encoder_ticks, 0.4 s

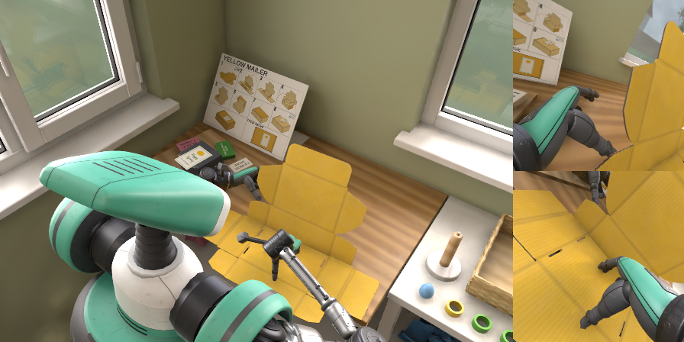R joints 51 34 -73 115 26 -74 53, 423 -5 820, -5 -3 -100, 92 39 -6, 96, tips 15 -13 123, 24 105 124, 6 105 125, -10 40 67, -21 39 60. L joints 26 35 -23 77 106 -32 -7, 609 172 866, 18 -87 -45, -98 -11 -17, 96, tips 15 16 122, 24 -106 124, 7 -106 125, -10 -40 66, -21 -39 60. Torso joints 266. Base. Camera -213 -441 1886, 57 47 -67, 63 -78 -1
2627,2434,1215,3354,2343,1203,2652,96,15,-13,123,24,105,124,6,105,125,-10,40,67,-21,39,60,2347,2446,1789,2925,3255,1684,1969,96,15,16,122,24,-106,124,7,-106,125,-10,-40,66,-21,-39,60,266,0,0,2048

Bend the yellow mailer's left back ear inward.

2627,2428,1214,3334,2361,1205,2644,96,15,-12,123,24,105,124,8,113,125,-10,40,66,-21,39,60,2255,2525,1798,3056,3266,1736,2014,96,14,13,122,24,-106,124,7,-106,125,-10,-40,66,-21,-39,60,266,0,0,2048
